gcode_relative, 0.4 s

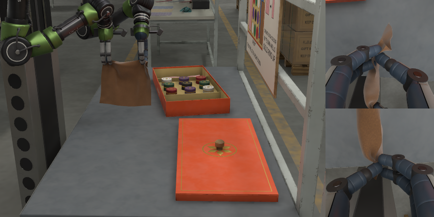R 228 16 1062, 0 0 -100, 29 -96 0, 0, tips 0 -5 142, 12 6 144, -12 7 144. L 360 55 1063, 0 0 -100, 28 -96 0, 0, tips 0 2 144, 12 -6 147, -12 -12 143. Base. Camera 983 -1540 1480, -30 89 -34, 95 31 -2

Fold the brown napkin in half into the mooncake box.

T1 G91 G1 X-0.2 Y1.0 Z0.0 A-0.1 B0.0 C0.0 S0.0
T2 G91 G1 X-0.1 Y1.0 Z0.0 A-0.1 B0.0 C0.0 S0.0
M100 (base) -16.8 90.4 -0.1
